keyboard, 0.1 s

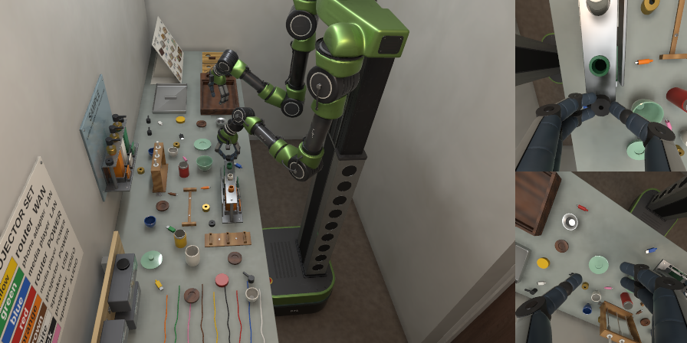R -124 1012 1558, -1 100 0, 67 0 -74, 53, tips 0 -36 145, 12 35 147, -12 35 146. L -54 1137 1274, 6 100 -1, -100 6 2, 17, tips 0 19 143, 12 -15 145, -12 -14 145. Base. Camera 1288, 5 69 72, 100 -7 0

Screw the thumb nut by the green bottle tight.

R> x1 L> a1 e2 x14 thumb 0 14 6 index 0 -11 5 middle 0 -11 5
